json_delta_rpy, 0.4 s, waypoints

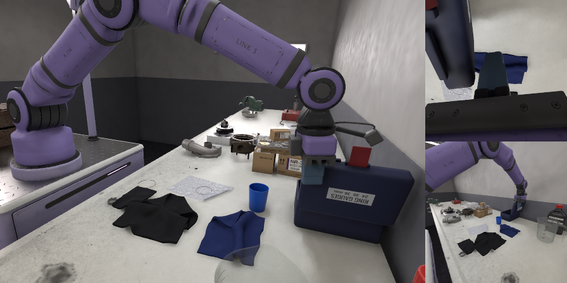R 1016 -55 187, 8 9 -99, 25 -97 -7, 0. Camera 981 -566 402, -33 90 -29, 93 36 3

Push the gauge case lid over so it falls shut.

{"arm": {"position": {"x": -0.6, "y": 36.1, "z": 17.7}}}
